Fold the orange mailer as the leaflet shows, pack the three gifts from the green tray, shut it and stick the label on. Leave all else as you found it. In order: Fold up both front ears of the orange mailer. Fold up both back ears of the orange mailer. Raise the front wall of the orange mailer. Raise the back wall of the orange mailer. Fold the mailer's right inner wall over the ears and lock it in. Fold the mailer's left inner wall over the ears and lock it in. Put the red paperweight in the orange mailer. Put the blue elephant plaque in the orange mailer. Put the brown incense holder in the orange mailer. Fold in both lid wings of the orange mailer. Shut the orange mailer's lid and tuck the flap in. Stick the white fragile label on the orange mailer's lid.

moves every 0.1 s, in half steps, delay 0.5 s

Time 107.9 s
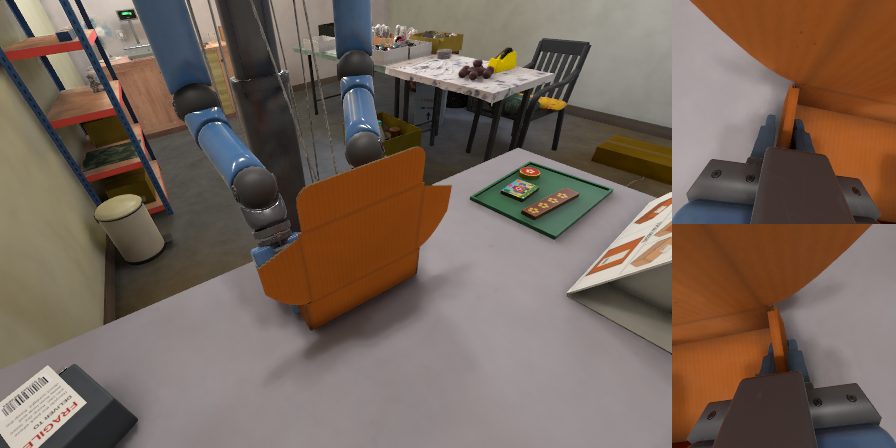C538 R470622340527584453414500450014e411553431 L521622370532584456415504447026e502552472

hold
hold
L512516500502500487500
L515512502507500477500
L518512503510500473500
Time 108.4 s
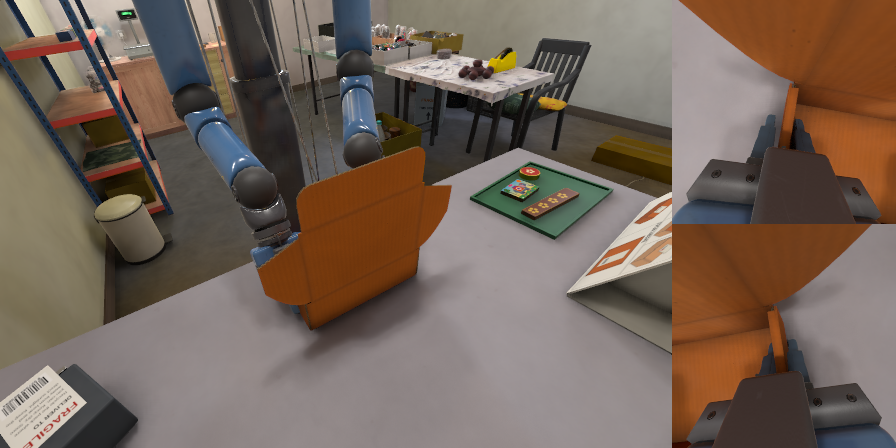C538 R470622340527584453414500450014e410553431 L520622370530584456415503448026e502552472

L516514504509500476500
L515522502506500483500
L516530504501498490500
L517536506
L518540508
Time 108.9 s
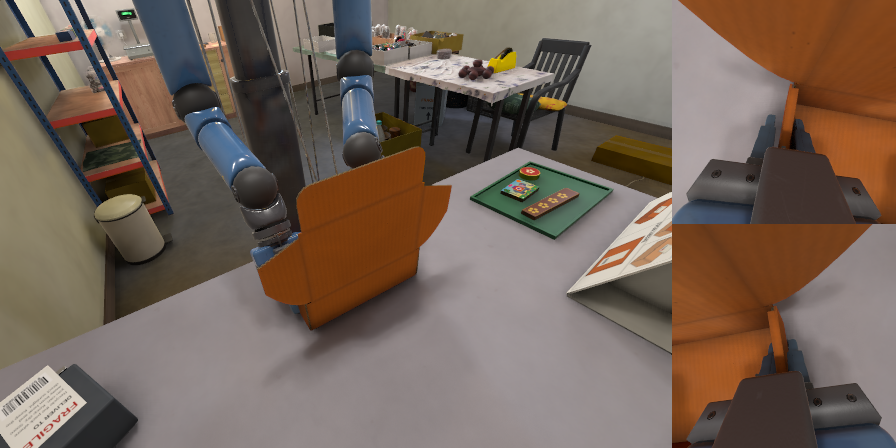C538 R470622340527584453414500450014e410553431 L521621370534584458415509448026e502552471

L518540508
hold
hold
L517520506
L516504504
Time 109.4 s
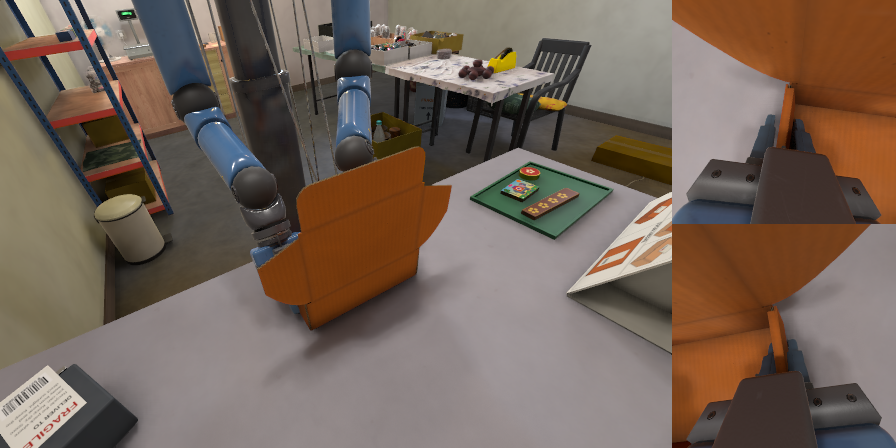C538 R470622340527584453414500450014e411553431 L522621370541582461415519450026e501551469

L516498504
L516498504
hold
hold
hold
L515508502
